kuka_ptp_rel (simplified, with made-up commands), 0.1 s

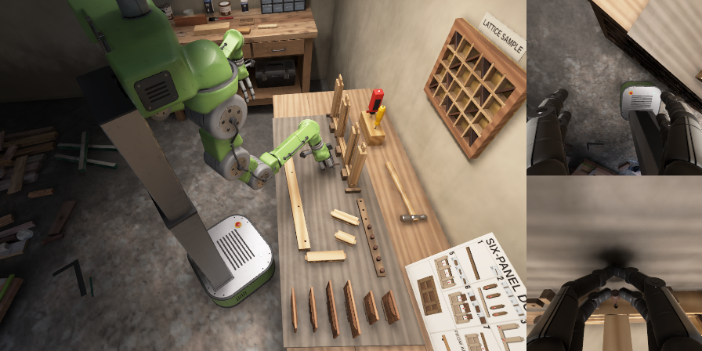R joints -10 -2 21 75 135 90 111, 550 -189 38, 35 -25 -91, 58 81 0, 0, tips 19 -6 145, 18 5 146, -18 14 146, -18 -11 146. L joints 19 -34 91 55 59 -147 130, 426 315 230, 0 0 -100, 0 -100 0, 126, tips 18 74 147, 18 -74 147, -18 -74 147, -18 74 147. Torso joints 814. Base. Camera -102 -699 989, 31 54 -78, 81 -58 -8

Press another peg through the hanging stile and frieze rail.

R: PTP_REL {A1 0.45, A2 0.77, A3 -0.24, A4 -0.70, A5 0.28, A6 -0.40, A7 -0.23}
